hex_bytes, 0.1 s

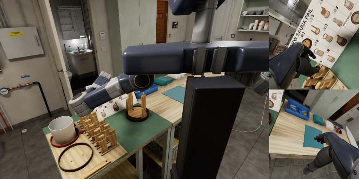R 444 413 1002, 0 100 0, -27 0 96, 96, tips 15 -12 123, 21 106 124, 4 106 125, -13 107 122, -28 104 102. L -264 551 976, -19 98 -6, 32 1 -95, 14, tips 15 -26 125, 15 -68 125, 6 -43 74, -10 -40 66, -22 -39 60. Base. Camera 1645, -2 45 89, 100 4 0

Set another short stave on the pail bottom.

8008008008008008000008008008008008008008008008008008008008008008007BF8078127D782A739DBB800800800800800800800800800800800800800800800800800800
